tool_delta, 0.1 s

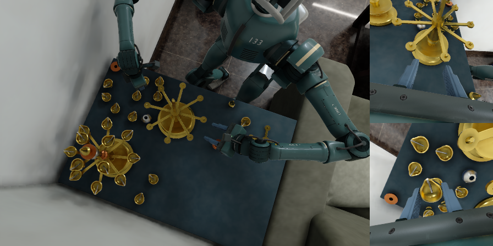R -189 976 367, -1 100 0, 44 1 -90, 40. L 99 935 153, -65 64 40, 52 1 85, 48. Base. Camera 1120, 0 98 20, 100 0 0

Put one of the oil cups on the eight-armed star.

R526533461500500498490 L447492481489500509500 B500500500
